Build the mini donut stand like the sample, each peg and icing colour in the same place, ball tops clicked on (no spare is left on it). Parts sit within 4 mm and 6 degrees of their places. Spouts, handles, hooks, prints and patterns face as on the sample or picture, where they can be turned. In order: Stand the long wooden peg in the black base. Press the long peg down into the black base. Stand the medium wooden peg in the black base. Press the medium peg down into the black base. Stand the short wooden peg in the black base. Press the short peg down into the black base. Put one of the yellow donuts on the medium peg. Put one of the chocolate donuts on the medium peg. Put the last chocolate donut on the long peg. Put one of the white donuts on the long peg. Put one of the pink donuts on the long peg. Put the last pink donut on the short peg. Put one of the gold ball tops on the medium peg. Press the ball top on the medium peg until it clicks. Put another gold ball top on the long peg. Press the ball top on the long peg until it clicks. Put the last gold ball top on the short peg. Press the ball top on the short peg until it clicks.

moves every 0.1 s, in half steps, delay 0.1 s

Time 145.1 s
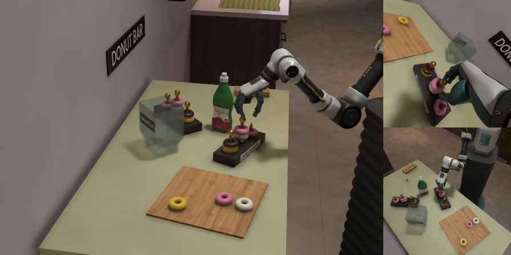C527 R556699673496600499401496487029t515524625i524569625m506569625r490540566l478539559e643700680

R503502500
R504486505501502496500i500503501m501504501
R511468526501506496500
R522456551501512498500m500501500
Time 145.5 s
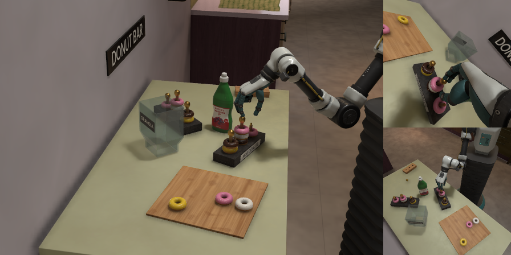C527 R556697676498600500401498489034t515523625i524572626m507572626r490540566l478539559e641700682

R536476576500516500500i500499500m499499500
R544504592500520500500i500499499m499498499
R545520600500520500500
R540524601500522500500
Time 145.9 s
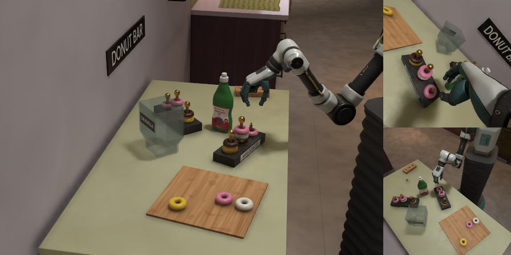C527 R564696694498600500400498502032t515523625i524571625m506571625r490540566l478539559e645704700

R532524601500522500500
R525524601500522500500
R517524602500522500500
R510526602500524500500
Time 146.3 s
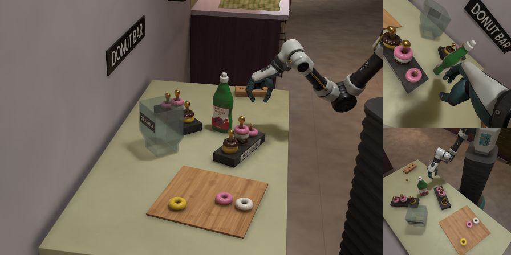C527 R570702716498600500402498518032t515523625i524571625m506570625r490540566l478539559e656701735

R498528603500524500500
R490526602500524500500
R478526601500524500500
R469526596500524500500
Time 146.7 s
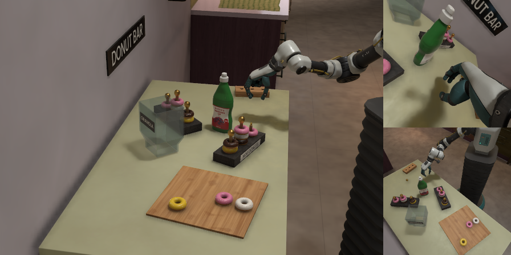C527 R569709739498600500406498535032t515523625i524571625m506570625r490540566l478539559e664682762

R458526594502524501500
R451526593502524501500
R443524590502522501500
R436524587502522501500
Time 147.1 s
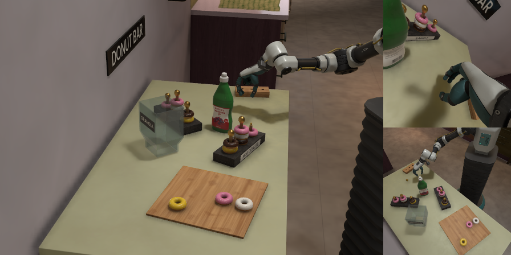C527 R559715759498600500414499551032t515523625i524571625m506570625r490540566l478539559e660681761

R432524582502522501500
R431524576503520500500
R434522568503518500500
R442520559502516501500
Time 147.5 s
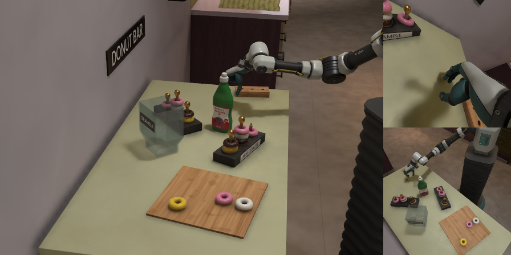C527 R545720777499600500423499563032t515523625i524571625m506570625r490540566l478539559e644684747

R460522537502512501500
R479524519
R493516502503502500500
R500504497
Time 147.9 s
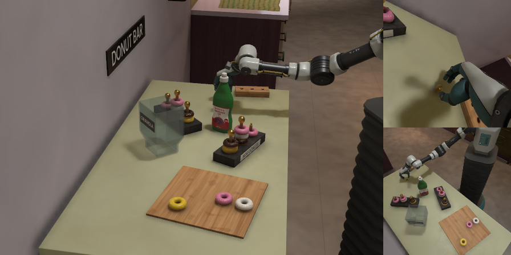C527 R539726783499600501426499568032t515523625i524571625m506570625r490540566l478539559e635682740

R502496497502500501500
hold
hold
R502496497
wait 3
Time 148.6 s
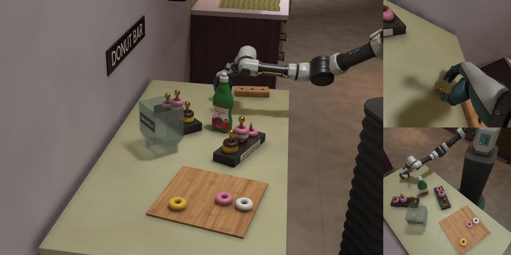C527 R539726783499600501426498568032t515523625i524571625m506570625r490540566l478539559e635682740

R504504498
R502512497
R502522497
R502526497t500505500i500496500m500496500
R504526498
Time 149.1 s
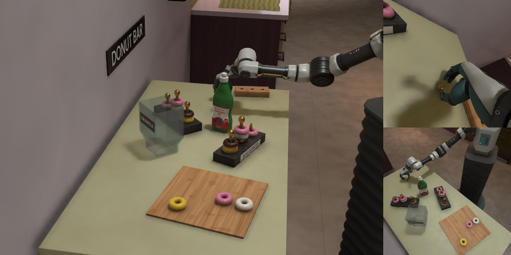C527 R539730783499600501426498568032t515523625i524571625m506570625r490540566l478539559e634683738

R504518498t500505500i500496500m500496500
Rt500505500i500496500m500496500
R504500498t500505500i500496500m500496500
R503496500i500496500m500496500
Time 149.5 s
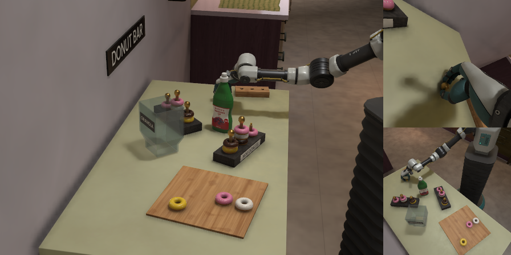C527 R539734783499600501426498568020t515530625i524565625m506565625r490540566l478539559e634683737

Rt499500500i500496500m501500500
Rt500503499i500499500m500499500
Rt500509497i499498499m500497498r500501499l501500499
R504494498t501511497i499498499m500496498r500500497l501500497
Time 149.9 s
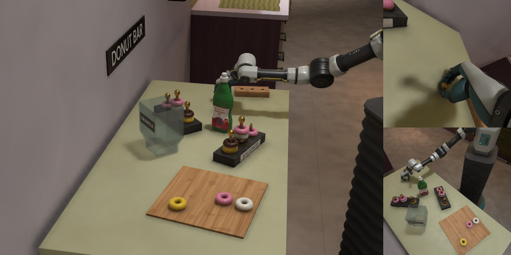C527 R539734783499600501426498568018t515530625i524563626m506564625r490540566l478539559e633683737

R505482496i499497499
R510468493i499495499m500495499r500500497
R528460479500496500500r500500497l501500498
R546460462500492500500l501501498
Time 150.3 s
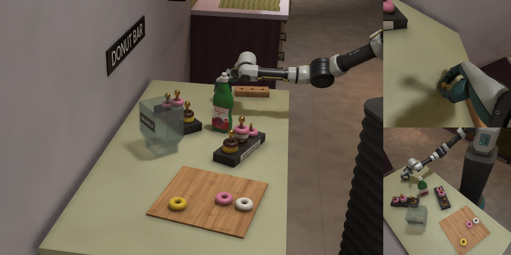C527 R540730782499600501426498568016t515532624i524564625m507564625r490540562l479539556e638684741

R564464448500490500500t501510498m499494498r500500497l500501498
R575470439500488500500t501511497i499494498l500500498
R580476432500486500500t501512496m500494497r500501497l500500498
R579476427498486499500l500501498
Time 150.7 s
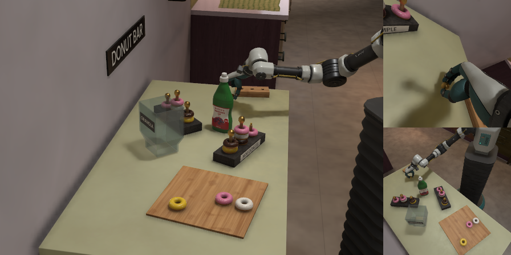C527 R553724771498600502421497562016t515532624i523563625m506563625r490540559l479540554e656686754

R572474419497486498500l500501498
R567474413498484499500r499501498
R558474408498484499500
R547472403498484499500r500501499l500501499
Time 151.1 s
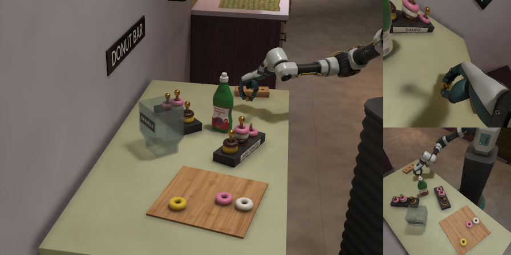C527 R567719754498600502415497553016t515532624i523563625m506563625r490541557l479541552e668680764

R532472399498484499500
R520472395498484499500r500502499
R507472396498484499500
R496472395500484500500
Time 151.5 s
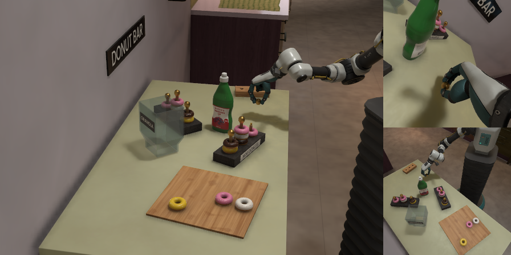C527 R573714733498600501410498543016t515532624i523563625m506563625r490543556l478542551e666696748

R483474395500484500500
R474476394501484498500
R467476396501486498500
R465476399500486500500
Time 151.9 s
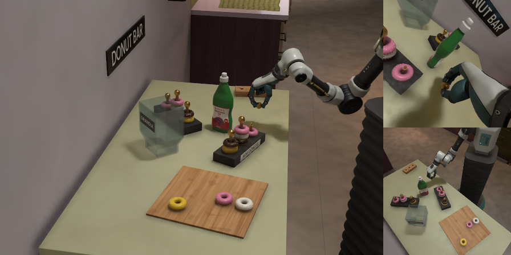C527 R569709712498600501405498532016t515532624i523563625m506563625r490543556l478542551e655708713

R466478405500486500500
R467480413500488500500
R475492437500492500500
R487508463499496502500
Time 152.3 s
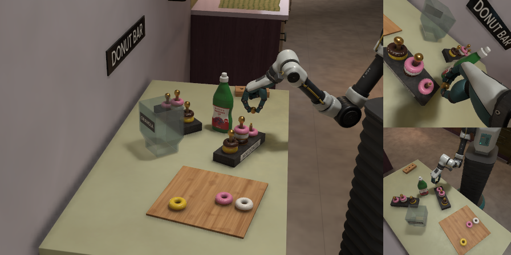C527 R561705693499600501403498523016t515532624i523563625m506563625r490543556l478542551e648705690

R496512485499498502500
hold
hold
hold
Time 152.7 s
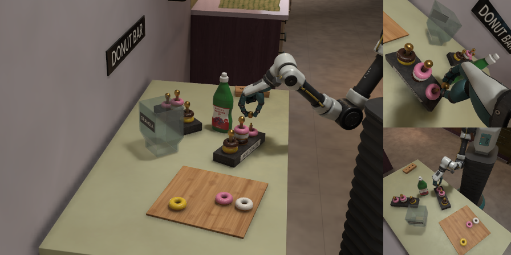C527 R560707690498600500402498522016t515532624i523563625m506563625r490543556l478542551e648705689

hold
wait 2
R508506496
R512516491
R512520491
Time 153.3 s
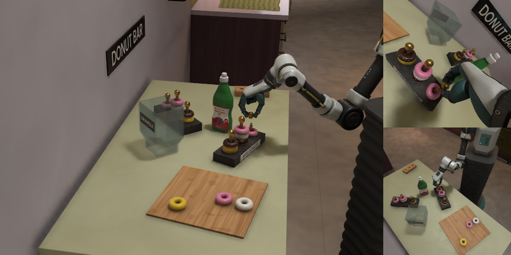C527 R561709689498600500402498522016t515532624i523563625m506563625r490543556l478542551e650706688

R506516495
R504508498
hold
hold
